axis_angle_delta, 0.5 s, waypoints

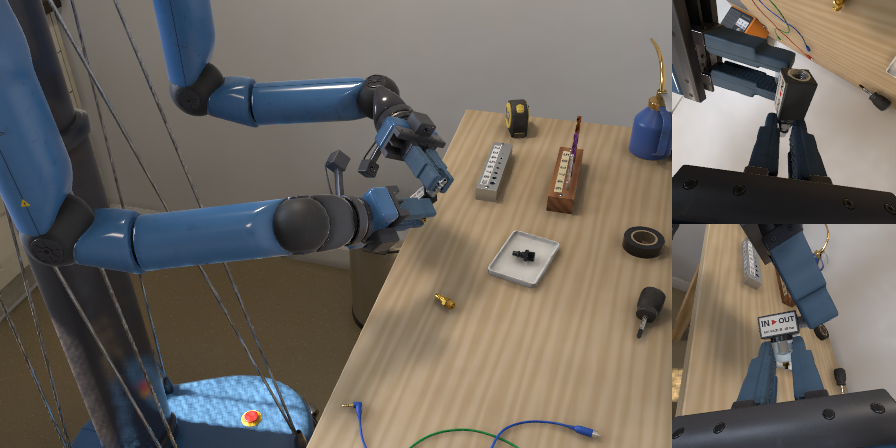R 505 67 132, 50 79 -36, 64 -5 77, 20. L 521 104 170, 65 -74 -17, 61 64 -47, 15. Camera 735 -799 769, -32 74 -59, 94 35 -6

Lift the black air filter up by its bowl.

right position: 0.6 0.2 -0.2; rotation: 0.68 -0.04 0.73 10.4; gripper: 0.0
left position: 0.0 0.0 -0.2; rotation: -0.64 0.07 -0.76 13.0; gripper: 0.5
